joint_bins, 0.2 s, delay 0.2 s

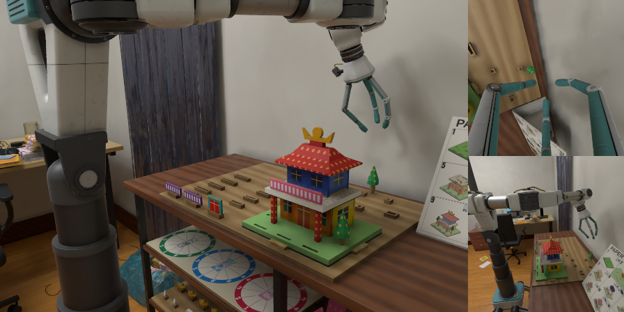R joints 90 24 -91 52 -109 76 -107, 789 -187 225, 35 -18 -92, 68 -63 38, 48, tips 0 -31 199, 26 15 200, -27 16 200. Torso joints 457. Base. Camera -213 -733 432, 63 74 -26, 75 -65 -4

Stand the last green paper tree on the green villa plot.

120 126 126 123 125 120 129 71 128 128 128 128 128 128 128 128 128 128 128 128 128
